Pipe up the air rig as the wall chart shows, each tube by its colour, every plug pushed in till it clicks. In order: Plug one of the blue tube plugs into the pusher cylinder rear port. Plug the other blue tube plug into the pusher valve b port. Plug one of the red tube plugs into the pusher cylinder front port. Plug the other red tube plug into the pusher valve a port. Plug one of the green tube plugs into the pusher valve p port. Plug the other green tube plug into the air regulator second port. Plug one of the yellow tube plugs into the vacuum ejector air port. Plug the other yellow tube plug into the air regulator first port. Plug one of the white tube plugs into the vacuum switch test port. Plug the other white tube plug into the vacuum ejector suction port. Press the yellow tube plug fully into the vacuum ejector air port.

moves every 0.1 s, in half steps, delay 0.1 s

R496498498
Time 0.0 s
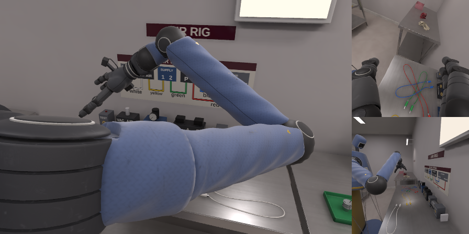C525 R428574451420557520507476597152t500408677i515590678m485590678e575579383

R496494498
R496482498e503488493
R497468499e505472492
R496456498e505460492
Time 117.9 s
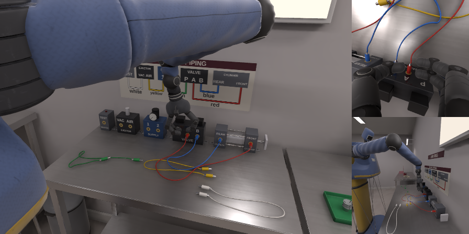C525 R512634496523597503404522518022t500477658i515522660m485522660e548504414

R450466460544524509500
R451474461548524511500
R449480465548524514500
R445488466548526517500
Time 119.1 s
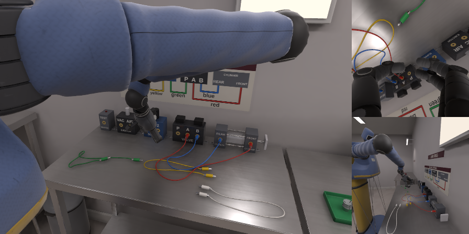C525 R475628477512585552444463574022t500477658i515522660m485522660e560515399

R451528484460532523500e457480560
R456532485457530520500
R461538484459530516500
R466542488462526513500
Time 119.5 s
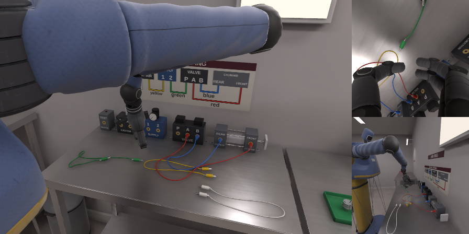C525 R464635473505597525471478593022t500477658i515522660m485522660e551512412

R473546490470522510500
R481546492479518506500
R487542492490512503500
R492534496497506502500e494520505
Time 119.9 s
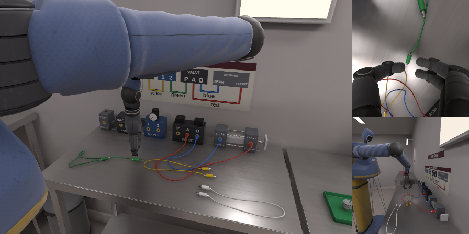C525 R458645470500600502489498599022t500477658i515522660m485522660e544519419

R495522496e496516501
R496512498500502500500e499514498
R497506500e500506500
Re500504500
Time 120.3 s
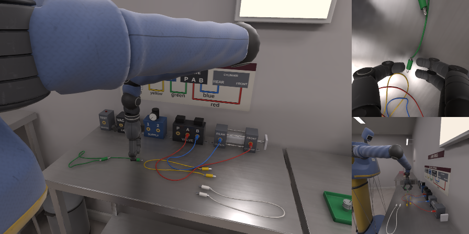C525 R457651470499600500492500600022t500477658i515522660m485522660e542523420

R497498500
hold
hold
hold
